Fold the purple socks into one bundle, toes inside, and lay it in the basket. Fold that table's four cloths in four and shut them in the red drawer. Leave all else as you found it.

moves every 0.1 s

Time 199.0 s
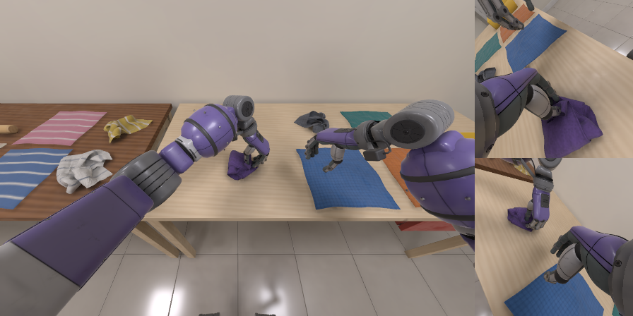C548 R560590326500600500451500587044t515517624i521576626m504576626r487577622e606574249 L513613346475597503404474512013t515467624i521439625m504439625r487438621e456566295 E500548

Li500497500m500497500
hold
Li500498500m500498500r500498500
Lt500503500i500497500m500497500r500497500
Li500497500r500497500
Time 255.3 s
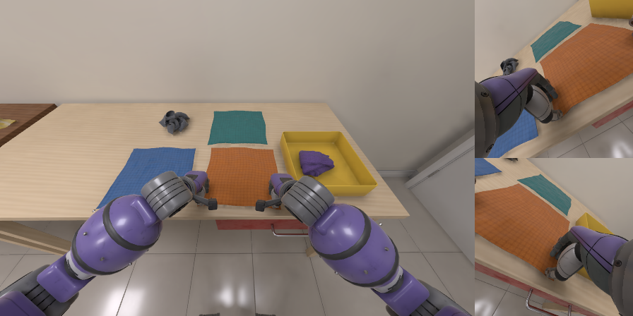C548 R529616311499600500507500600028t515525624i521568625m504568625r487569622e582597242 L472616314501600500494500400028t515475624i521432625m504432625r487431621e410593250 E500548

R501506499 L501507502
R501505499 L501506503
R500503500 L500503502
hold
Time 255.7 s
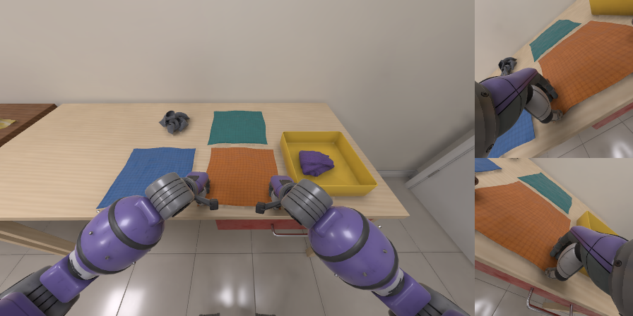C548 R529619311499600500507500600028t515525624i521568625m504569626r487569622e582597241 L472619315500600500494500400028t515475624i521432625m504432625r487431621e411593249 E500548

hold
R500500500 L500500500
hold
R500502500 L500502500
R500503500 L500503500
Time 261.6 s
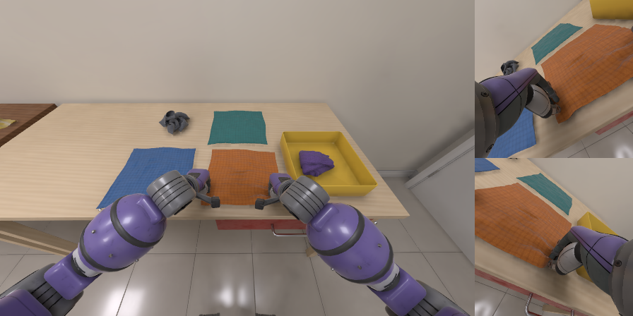C548 R529619313499600501506499600000t517543622i521557625m504556624r487553622e581597242 L473617317500600503493503400008t515465624i521441625m504442625r488441622e412593250 E500548

L501500498501500500500t500508500i500492500m500492500r500492500
Lt500503500i500497500m500497500r500497500
Lt500507500i500493500m500493500r500493500
L500501500t500508500i500493500m500493500r500493500
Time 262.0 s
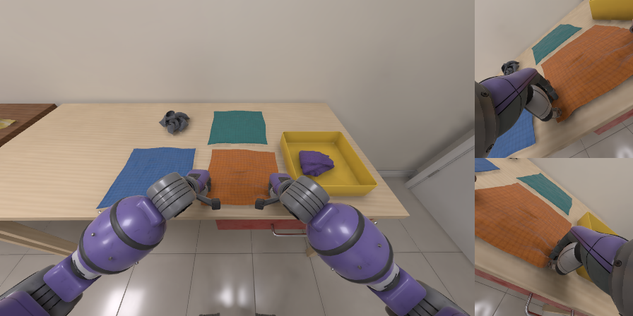C548 R529619314499600501506499600000t517543622i521557625m504556624r487553622e581597242 L473617317500600504493504400022t515471624i521435625m504435625r488434622e412594250 E500548

L500502500t500507500
L500503500
L500503500r500499500
L500503500i500499500
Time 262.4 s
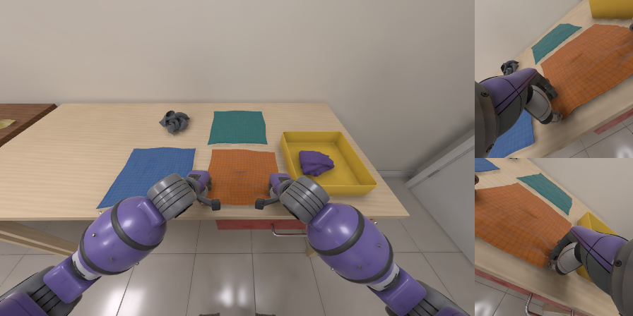C548 R529619313499600501506499600000t517543622i521557625m504556624r487553622e581597242 L473618317500600504493504400034t515478624i521429625m504429625r488428622e412594249 E500548

hold
hold
hold
L500501500
L500502500
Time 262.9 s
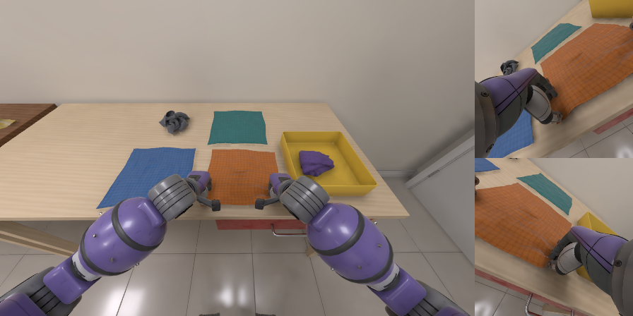C548 R529619313499600501506499600000t517543622i521557625m504556624r487553622e581597242 L473619317500600504493504400035t515478624i521428625m504429625r488428622e412594249 E500548

L500504500
L500505501
L500505500
R500502500 L500505500
hold
L500504500
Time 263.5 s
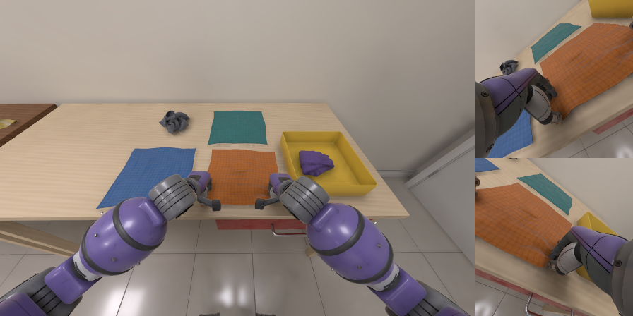C548 R529619314499600501506499600000t517543622i521557625m504556624r487553622e581597242 L473619317500600503493503400035t514478624i521428625m504429625r488428622e412594249 E500548

Lt501499500
L500503500
Lt502499500
Lt502500501
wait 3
Lt501499500r500503500
Lt501494499i500502500m500501500r500505500
Lt501498500i500501500r500501500
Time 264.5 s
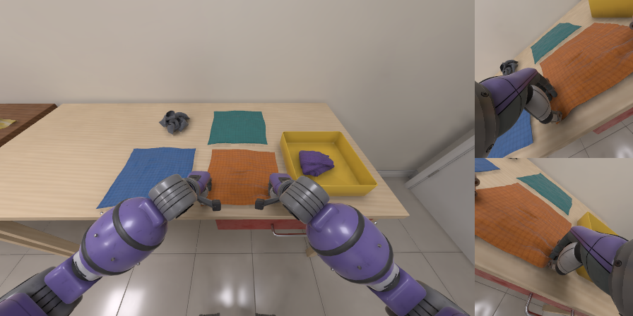C548 R529619314499600501506499600000t517543622i521557625m504556624r487553622e581597242 L473619317500600503493503400033t514477624i521429625m504429625r488431622e412594249 E500548

Lt501497500r500502500
Lt501493499i500503500m500502500r500502500
Lt501497500m500503500r500502500
Lt501497500i500501500m500501500r500503500
Lt500501500m500501500r500499500
L500504501t501498500i500501500r500503500
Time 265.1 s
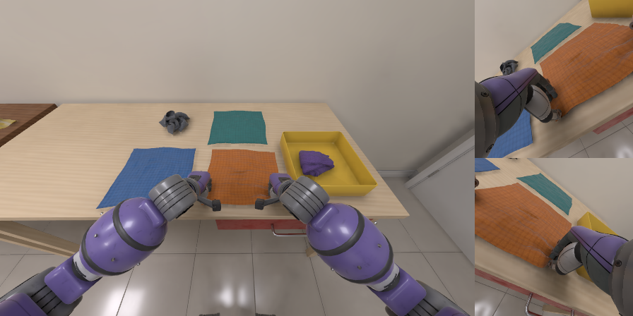C548 R529619314499600501506499600000t517543622i521557625m504556624r487553622e581597242 L473619317500600504493504400027t515473624i521431625m504431625r488434622e412594249 E500548

Lt501493498i500505499m500502499
Lt502487497i500507498m501503499
Lt502487497i500507498m501504499
Lr500501500
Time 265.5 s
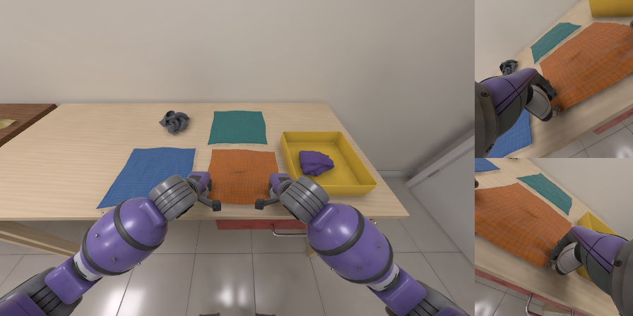C548 R529619313499600501506499600000t517543622i521557625m504556624r487553622e581597242 L473620317500600504493504400014t516465622i521437624m504434624r488436622e412594249 E500548

L500502499t500496499m500502500r500502500
L500503499i500502500m500502500r500502500
Lt500497499i500503500r500502500
L500504500m500502500r500502500
Lt500498500
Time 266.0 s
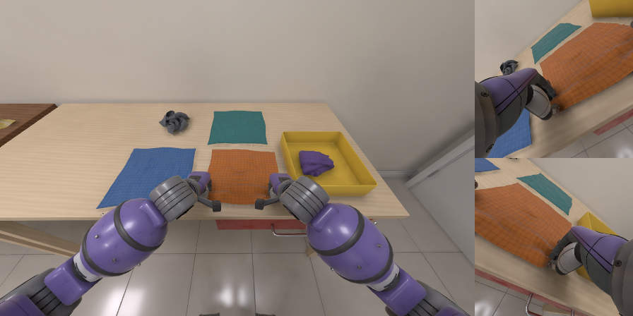C548 R529619314499600501506499600000t517543622i521557625m504556624r487553622e581597242 L473620317501600504493504400006t516460621i521440623m505438623r488439622e412594249 E500548

Lt500499501m500500501
Lt499501501i500500501r500501500
Lt500497499i500503500m500501500r500502500
Lt500496499i500504499m500502500
Lt500495499
L500504499m500502500r500501500
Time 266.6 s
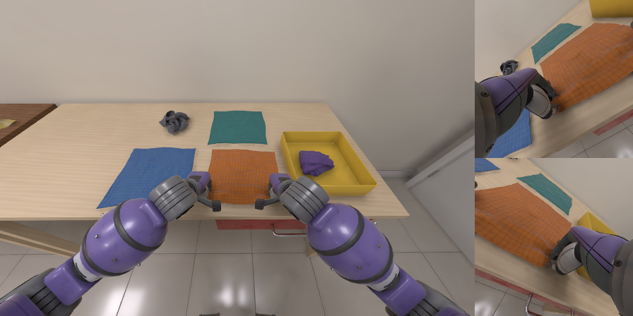C548 R529619314499600501506499600000t517543622i521557625m504556624r487553622e581597242 L473620317501600504493504400004t516459622i521441624m505440624r488442622e412594249 E500548

Li499504499
Lt500495498m500502500r500501500
Li500505499r500501500
Li500505499
hold
hold
Lt500494498i500505499m500501500r500501500
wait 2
Lm500501500
hold
Li500505499
Lt500493498
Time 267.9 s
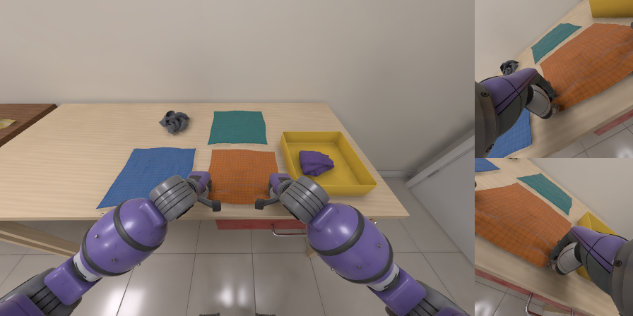C548 R529619314499600501506499600000t517543622i521557625m504556624r487553622e581597242 L473620317501600505494505400003t516459622i521442624m505442624r488444622e412594249 E500548

R500500500 L500502499r500501500
R501497500 L500499499m500501500
R500492502 L500494501498500501500i499506498m500502499
R500486504500500499500 L500488503498500501500t500494498r500501500
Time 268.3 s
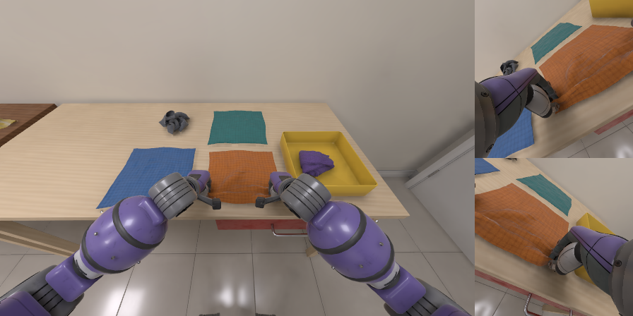C548 R529618314499600501506499600000t516543622i521557625m504555624r487553622e581597243 L473618317500600503493503400000t516457622i521443624m505443624r488445622e412594250 E500548

R500483505 L501483506498500500500
R500482507 L501482507498500500500
R501483509 L500483508
R501484510 L500484510
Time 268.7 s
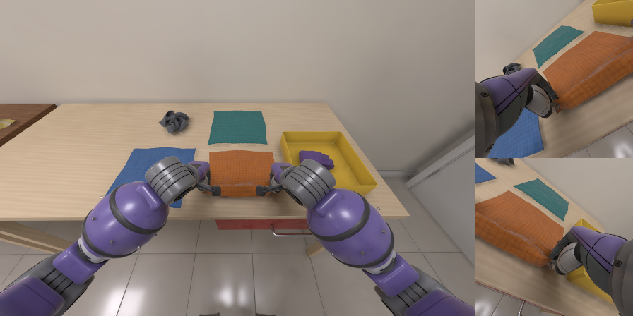C548 R529610317500600501506499600000t516543622i521557625m504555624r487553622e579596248 L474610320500600501493501400000t516457622i521443624m505444623r488446622e414593256 E500548

R501484511499500500500 L501484512499500500500
R501486512 L501486513
R501487513499500500500 L501487514499500500500
R501489514498500500500 L501488514499500500500
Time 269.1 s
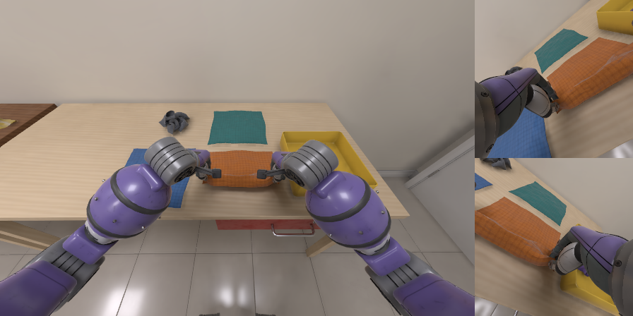C548 R530604322500600499506501600000t516543622i521557625m504555624r487553622e577594255 L474604326500600499493499400000t516457622i521443624m505444623r488446622e417591262 E500548

R501489516 L501489515498500500500
R501490517499500500500i500493497 L501490517
R501491517498500500500r500499500 L502491517498500500500
R502492518 L501492518
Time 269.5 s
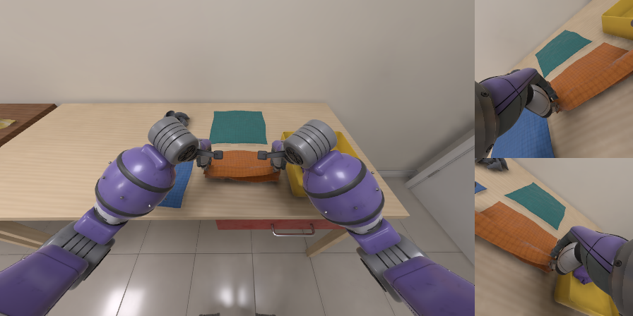C548 R530600329500600496506504600000t516543622i521557625m504555624r487552622e575592263 L475600333499600496493496400000t516457622i521443624m505444623r488446622e421588269 E500548

R502493519499500500500 L501494519499500500500
R501495519499500500500 L501496519499500500500
R501497518498500500500 L501497518498500500500
R501500518 L501499518498500500500
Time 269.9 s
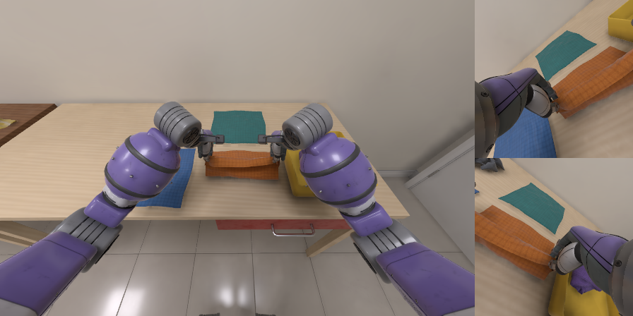C548 R531598337500600494506506600000t516544622i521557625m504554624r487552622e573588269 L475598341500600494493494400000t516457622i521443624m505444623r488446622e424585275 E500548

R502502519498500500500 L502502519
R502504519 L501505519499500500500
R501505519499500500500 L501505519498500500500
R501507518498500500500 L501506518
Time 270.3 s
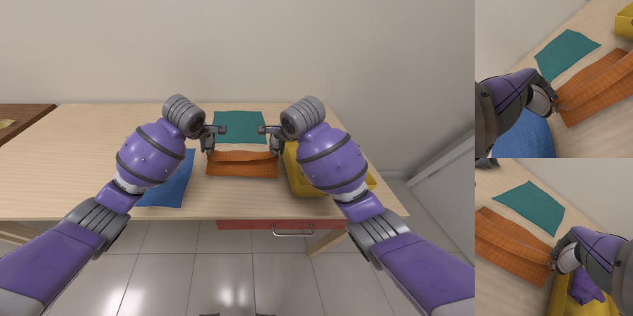C548 R532600345500600491506509599000t516544622i521557625m504554624r487552622e571586273 L476600349499600491493491401000t516457622i521443624m505444623r488446622e428582279 E500548

R501507517 L501507517499500500500
R501508516498500500500 L502509516498500500500
R501509515 L502509515498500501500
R502511515498501500500 L501511515498500501500
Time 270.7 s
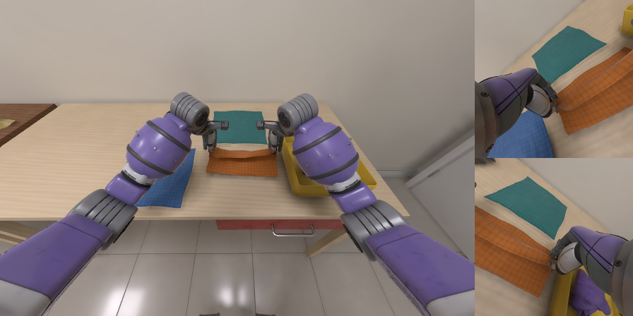C548 R532603352500599488506512599000t516544622i521557625m504554624r487552622e568584276 L477604356498599488493488401000t516457622i521443624m505444623r488446622e431580282 E500548

R501513512 L501512513498500500500
R500511509499500501500 L500511510
R501507506 L500508505
R501502503500500500500 L500503502500500500500
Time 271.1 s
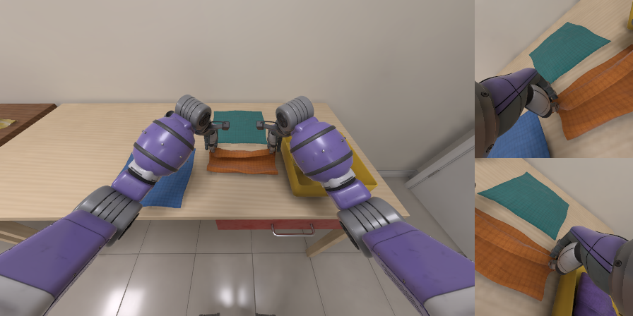C548 R533607356499599486507514599000t516544622i521557625m504554624r487552622e567583278 L477608359499599486493486401000t516457622i521443624m505444623r488446622e433580284 E500548

hold
L500500500
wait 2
R500504500499500500500 L500503500499500500500e498498501
R500507500498500500500 L500507501498500500500
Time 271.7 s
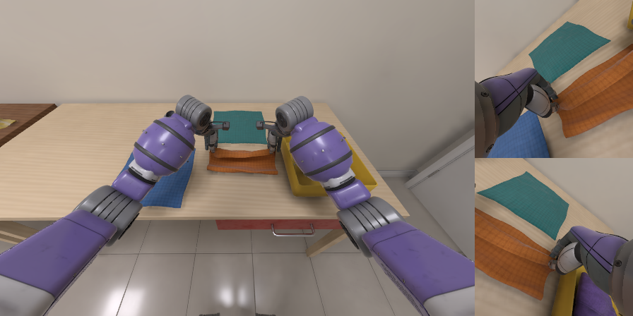C548 R533608356499599486507514599000t516544622i521557625m504554624r487552622e566583278 L477609359499599485493485401000t516457622i521443624m505444623r488446622e433579284 E500548

R500511501498500500500 L500510501498500500500
R500514501497500500500 L501513501498500500500
R500516501497500500500 L501515501497500500500
R500515501497500500500 L500514501497500500500
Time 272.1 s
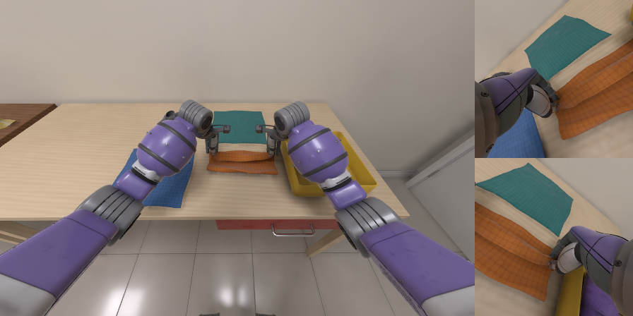C548 R533613356499598482507518598000t516544622i521557625m504554624r487552622e565583278 L477613359499598482493482402000t516457622i521443624m505444623r488446622e435579284 E500548

R500512500 L500511501498500500500
R500509500499500500500 L500508501498500500500
R500505500499500500500 L500505500
hold
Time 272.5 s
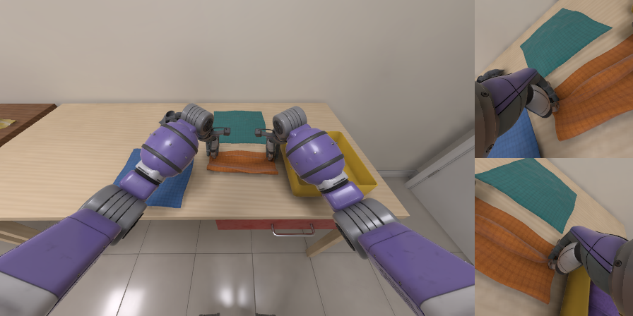C548 R533618356499598479507521598000t516544622i521557625m504554624r487552622e564584277 L477617360499598479493479403000t516457622i520443624m505444623r488446622e436580284 E500548

L500500500
hold
Lm500501500
Rt500503499i500495498m500501500r500503500 Lt500498499i500503499m500500501r500498500
Rt499495501i499500500m500504501r500507500 Lt500505501i500499500m499497501r500495500
Rt499489502i500503500m500506501r500508500 Lt499510503i500496501m499495501r500493500
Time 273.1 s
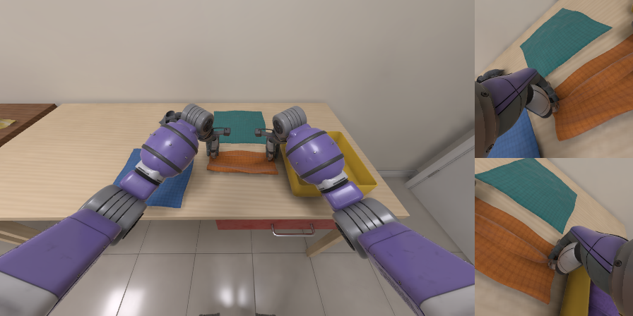C548 R533617356499598479507521598000t516543622i521557625m504555624r487553622e564584278 L477617360498598479493479402000t516458622i521443624m505443624r488444622e436580284 E500548

Rt499489502i500504500m500506501r500507500 Lt499510503
Ri500504501
Rt500496501i500503501m500503501r500504500 Lt500504500i500497500m500497500r500497500
Rt500495500i500504500m500504500r500505500 Lt500505500i500496500m500496500r500496500
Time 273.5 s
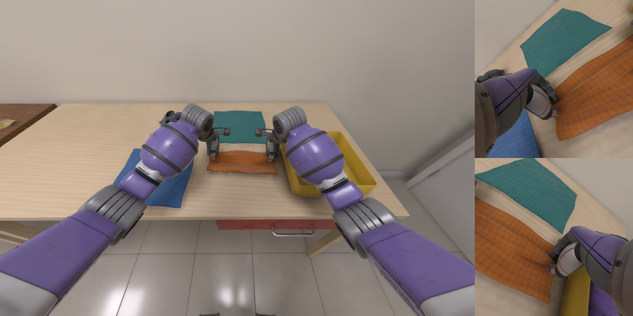C548 R533617356499598479507521598015t515532624i521562626m504562625r487562622e564584278 L477617360498598479493479402015t515468624i521438625m504438625r488438622e436580284 E500548

hold
Rt500498500r500502500 Lr500498500
Rt500498500i500503500m500502500r500502500 Lt500502500i500498500m500498500r500498500
Rt500496500i500505500m500504500r500504500 Lt501504500i500496500m500496500r500496500
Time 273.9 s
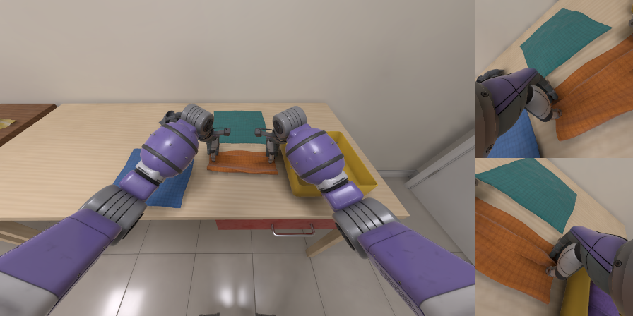C548 R533617356499598479507521598022t515528624i521565625m504565625r487566622e564584278 L477617360498598479493479402022t514472624i521435625m504435625r488434622e436580284 E500548

Lr500496500
hold
Lt500501500
hold
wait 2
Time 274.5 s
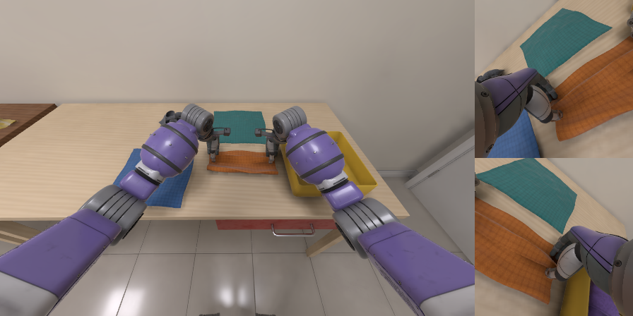C548 R533617356499598479507521598030t515525624i521570625m504569625r487570622e564584278 L477617360498598479493479402029t515476624i521431625m504431625r488430622e436580284 E500548

R499498499502499500500t500499500m500501500r500501500e505500498 L502498498503501500500t500501500i500499500m500499500r500499500
R496496498505497500500t500497500i500502500m500503500r500503500 L504496496506502499500t500503500i500497500m500497500r500497500
R494494497509495501500 L506494494508503499500
R493493496511494501500t500497500i500503500m500503500r500502500 L507493494510503499500i500498500m500497500
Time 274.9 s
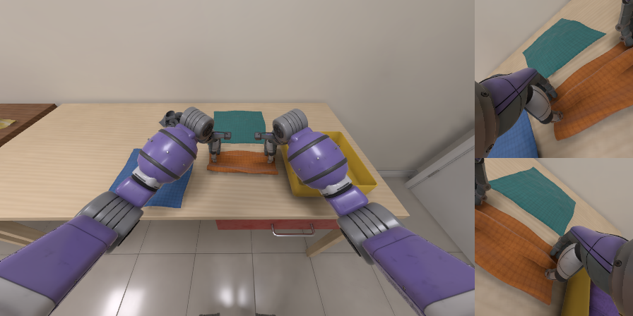C548 R531615355499599489501511599034t515522624i521571625m504572625r487573622e567585275 L479615358499599488490488401035t515478624i521429625m504428625r488428622e434582282 E500548

R493494495512494500500t500497500i500503500m500503500r500502500 L508494494512504499500t500503500i500497500m500497500r500498500
R492496495512494500500t500497500i500503500m500503500r500503500 L508496495512504498500r500498500
R491498496512493501500 L508498495512505498500t500503500i500497500m500498500r500497500
R491500498511493502500t500497500i500502500m500502500r500502500 L509500496511506498500m500498500
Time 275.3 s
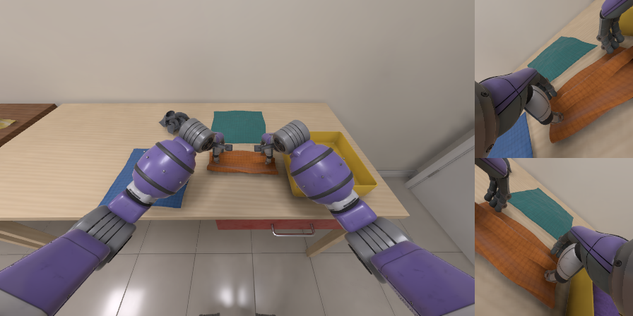C548 R528614354500600504493496600040t515519624i521574625m504575625r487575622e570589269 L482614357501600504484504401040t515481624i521426625m503426625r488425622e430586276 E500548

R491502499511493502500 L510502497511506498500t500502500i500498500r500498500
R492504500511493501500i500502500m500502500r500502500 L509503499511506498500t500502500i500498500m501498500r500498500
R493504502510493501500 L507504500510506498500
R496504504508495502500 L505505501508505498500m500499500
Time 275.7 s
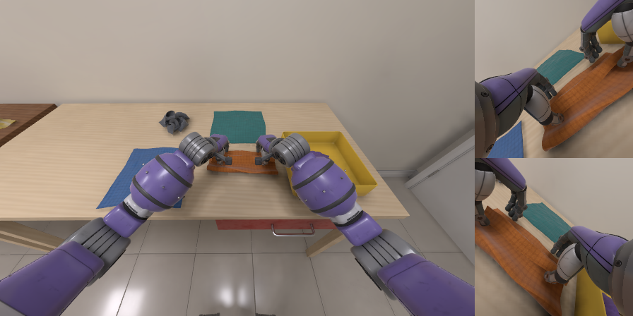C548 R524615355496598521482479596044t515517624i521577625m504577625r487577622e573592264 L486615357506598521475522406044t515483624i521423625m504423625r488423622e427590271 E500548

R498507507504497501500 L502507504
R500508509 L500508508
R500505510 L500505510
R500501510 L500502510
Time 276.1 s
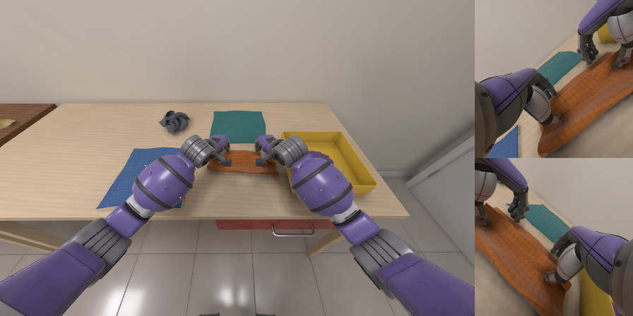C548 R524617359495597523481476595045t515517624i521577625m504577625r487578622e572592264 L487617360507597523474524406045t515483624i521423625m504423625r488423622e428590270 E500548

R500500511 L500501510
R500501511 L500501511
R500500512 L500501512501500500500
R500500512 L500501512
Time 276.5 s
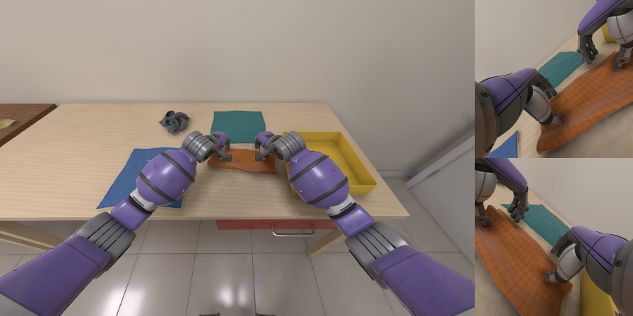C548 R524618364495597523481477595045t515517624i521577625m504577625r487578622e570590267 L487617365507597523474524407045t515483624i521423625m504423625r488423622e430589273 E500548

R500500512 L500501512
R500500512 L500501513
R500500511 L500501512
R501500511501500500500 L500501512
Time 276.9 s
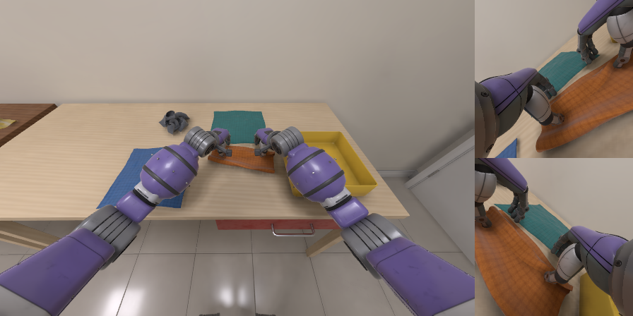C548 R524617369495597523480476595045t515517624i521577625m504577625r487578622e568589271 L487617370507597523474524406045t515483624i521423625m504423625r488423622e432587276 E500548

R501500511 L500501512e502493508
R500500511 L500501512
R500500511 L500501511
R500500511 L500500511
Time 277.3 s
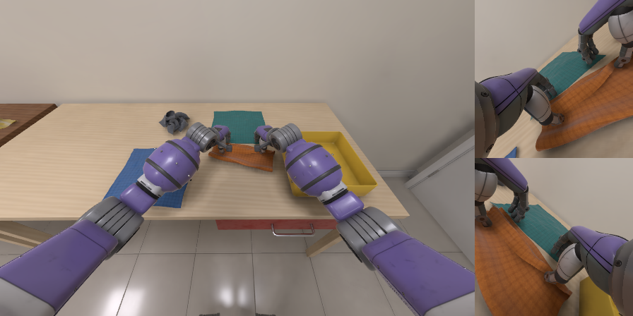C548 R524618373495597523480476595045t515517624i521577625m504577625r487578622e567587274 L487617374506597523474524406045t515483624i521423625m504423625r488423622e434584280 E500548

R500499511 L500500512
R500499510 L500500511
R501499508 L500500509
R500499506 L501500507
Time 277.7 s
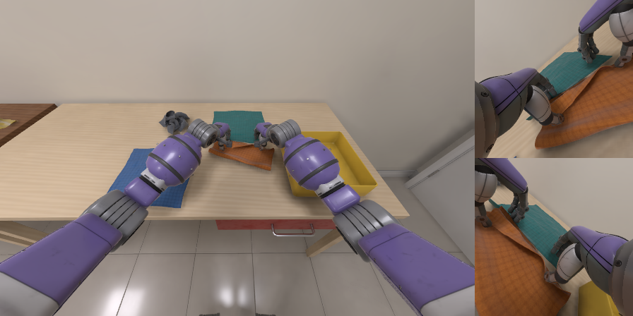C548 R524617377495597524480476595045t515517624i521577625m504577625r487578622e565585277 L487617379506597523474524407045t515483624i521423625m504423625r488423622e436582282 E500548

R500500503
L500500501
hold
hold
R501498502 L500499500
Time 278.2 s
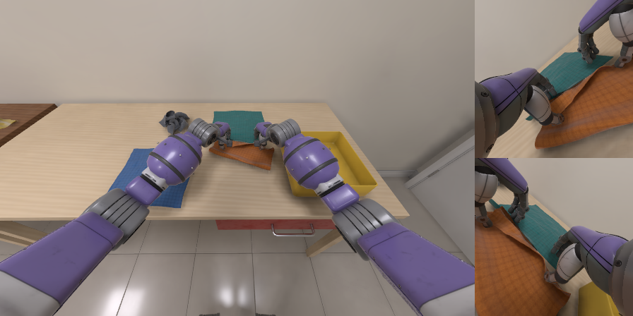C548 R524617378495597524480476595045t515517624i521577625m504577625r487578622e564584277 L487617380507597523474524407045t515483624i521423625m504423625r488423622e437581283 E500548

R501495503 L501497499
R502492504 L502496498
R503490504 L503496498
R505490503 L506497498
